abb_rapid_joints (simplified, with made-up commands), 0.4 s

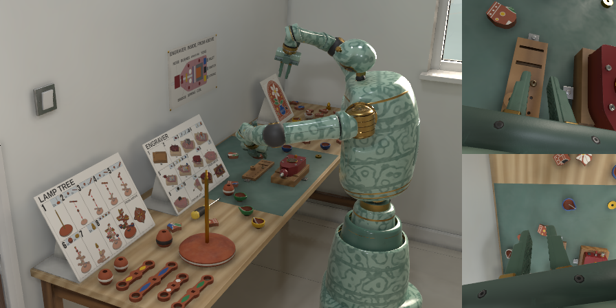R joints 146 60 -102 111 155 -136 11, 454 -331 376, 20 -17 -96, -98 1 -20, 21. L joints 95 20 -104 82 143 -53 127, 501 -51 83, -20 -68 -71, -96 28 1, 24. Torso joints 246. Base. Camera 117 2371 1079, 20 -91 -38, -98 -21 1
T_ROB_R: MoveAbsJ [145.7,60.2,-102.3,111.5,154.6,-135.6,10.9], v10, fine, tool0;
T_ROB_R: g_MoveTo 21.0;
T_ROB_L: MoveAbsJ [94.8,19.8,-104.4,81.5,142.7,-53.0,127.3], v10, fine, tool0;
T_ROB_L: g_MoveTo 23.6;
Set_torso [245.7];
Set_base [0.0,0.0,0.0];

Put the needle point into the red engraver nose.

T_ROB_L: MoveAbsJ [90.7,16.6,-105.1,78.1,139.5,-49.2,126.1], v100, fine, tool0;
